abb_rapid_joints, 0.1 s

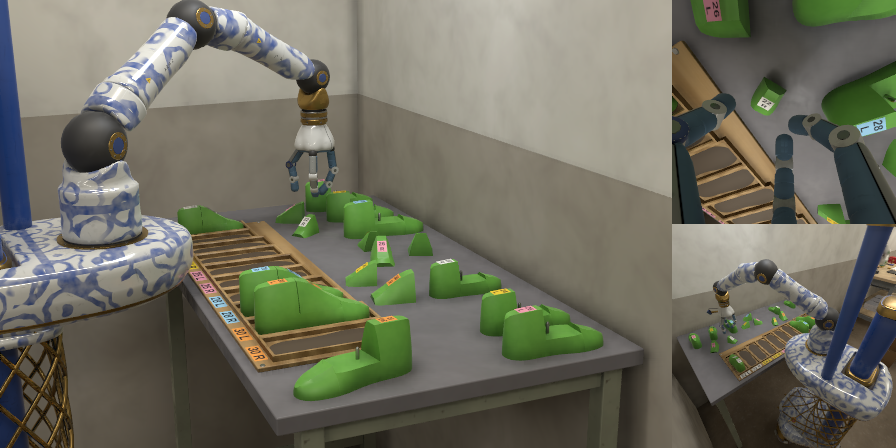R joints -35 51 -23 72 20 61 73, 594 213 954, 0 0 -100, 45 -89 0, 40, tips 0 -58 147, 12 7 147, -11 7 147. Torso joints 590. Base. Camera -328 -1631 1456, 45 85 -27, 88 -47 -2
MoveAbsJ [-34.7,51.3,-22.7,71.8,20.1,60.7,73.0], vmax, fine, tool0;
g_MoveTo 40.3;
Set_thumb [0.0,-57.9,146.5];
Set_index [11.7,6.8,146.9];
Set_middle [-11.1,6.8,147.0];
Set_torso [589.7];
Set_base [0.0,0.0,0.0];

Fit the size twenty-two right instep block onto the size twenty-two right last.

MoveAbsJ [-34.6,51.6,-22.6,71.8,20.2,60.3,73.0], vmax, fine, tool0;
g_MoveTo 38.5;
Set_thumb [0.0,-58.1,146.5];
Set_index [10.4,6.1,146.7];
Set_middle [-9.7,6.2,146.6];
